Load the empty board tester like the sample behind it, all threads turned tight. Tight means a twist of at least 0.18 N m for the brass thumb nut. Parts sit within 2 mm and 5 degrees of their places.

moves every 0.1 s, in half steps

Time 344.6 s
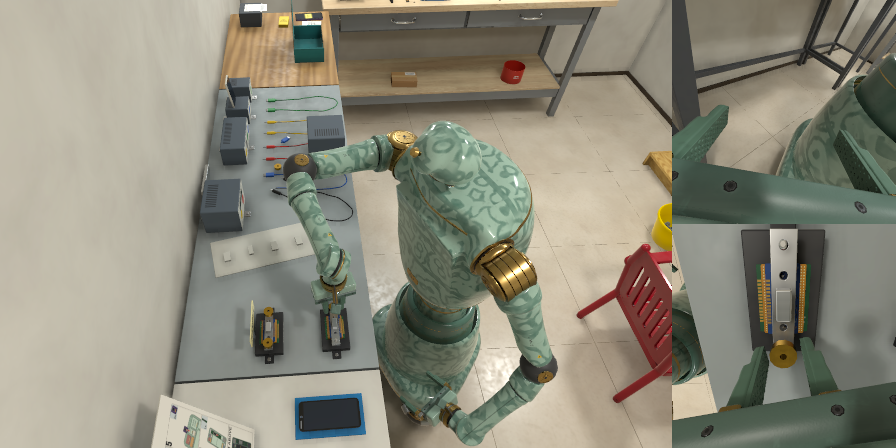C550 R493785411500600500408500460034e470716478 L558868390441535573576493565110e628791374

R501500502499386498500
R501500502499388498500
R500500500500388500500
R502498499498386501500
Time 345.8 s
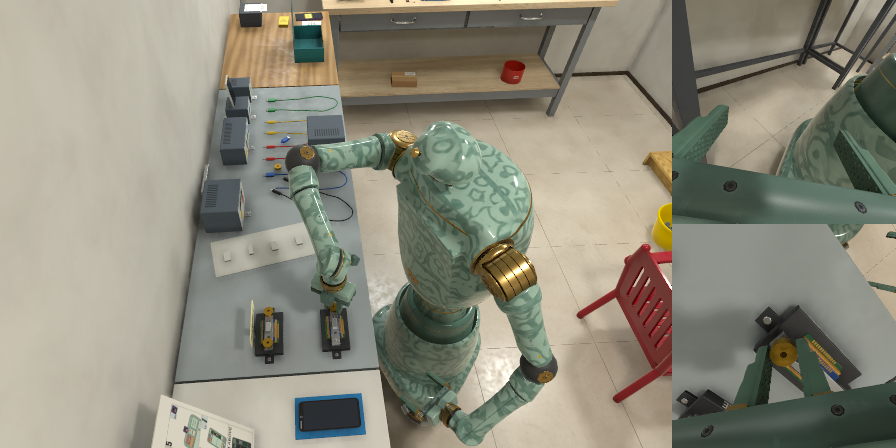C550 R493785411500600500589500455026e472707477 L558868390441535573576493565110e628791373

hold
hold
hold
hold
R501498502500530500500
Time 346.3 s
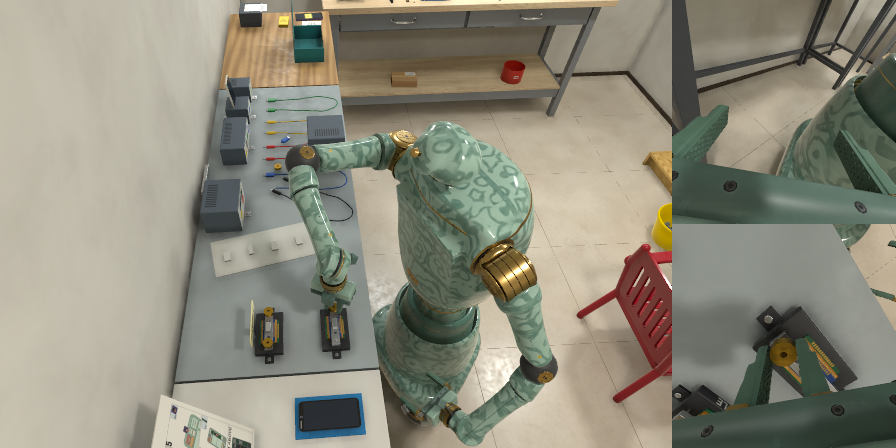C550 R493785411500600500592500462026e472707477 L558868390441535573576493565110e628791373

R501498502500564500500
R503498501500590500500
R502498499500604500500
R502498499500610500500
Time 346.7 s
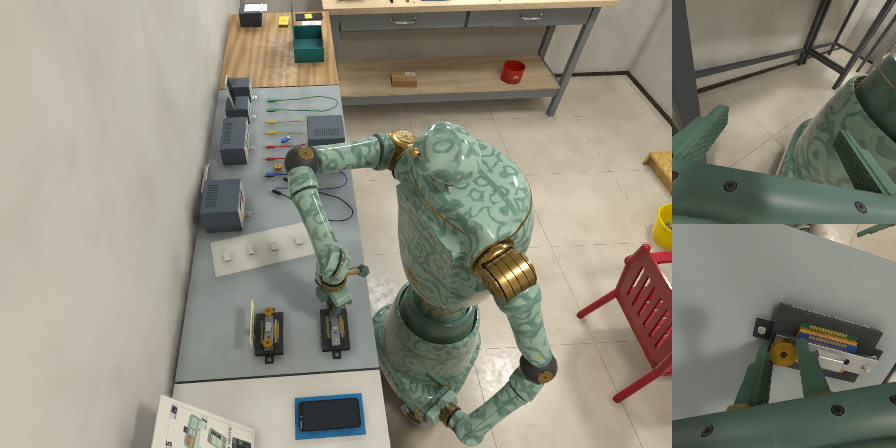C550 R493785411500600500546500411026e472709477 L558868390441535573576493565110e628791373

R502498499500612500500
R502498499500612500500
R502498499500614500500
R502498499500614500500e495520504
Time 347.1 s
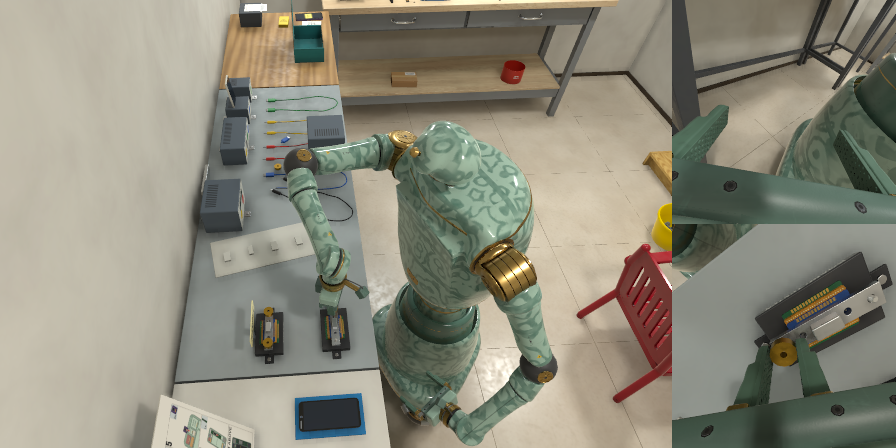C550 R493785411500600500475500403026e471711478 L558868390441535573576493565110e628791373

R502498499500614500500
R501498497499612498500
R501498497499612498500
R501498497500612500500
